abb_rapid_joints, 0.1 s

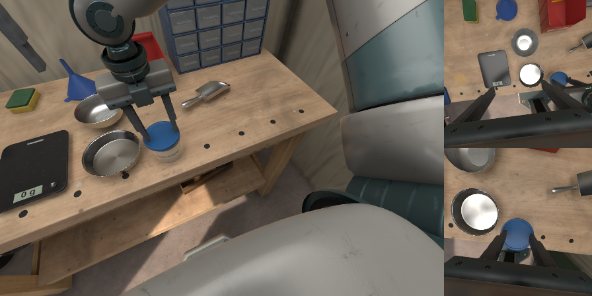R joints 124 15 -112 118 -64 67 -89, 452 -11 978, 0 -3 -100, 0 -100 3, 62. L joints 130 39 -100 103 123 -98 64, 518 204 1161, 0 0 -100, 0 -100 0, 128. Torso joints 619. Camera 119 -28 1333, 51 -24 -83, -42 -91 0
T_ROB_R: MoveAbsJ [124.3,14.8,-111.7,118.0,-64.2,67.3,-88.7], vmax, fine, tool0;
T_ROB_R: g_MoveTo 62.0;
T_ROB_L: MoveAbsJ [129.9,39.4,-100.1,103.4,123.4,-98.2,63.7], vmax, fine, tool0;
T_ROB_L: g_MoveTo 128.0;
Set_torso [619.0];

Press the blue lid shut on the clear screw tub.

T_ROB_R: MoveAbsJ [124.8,15.6,-110.8,118.4,-63.8,67.1,-88.7], vmax, fine, tool0;
T_ROB_R: g_MoveTo 102.0;
T_ROB_L: MoveAbsJ [130.1,39.5,-100.0,103.7,123.5,-98.2,63.9], vmax, fine, tool0;
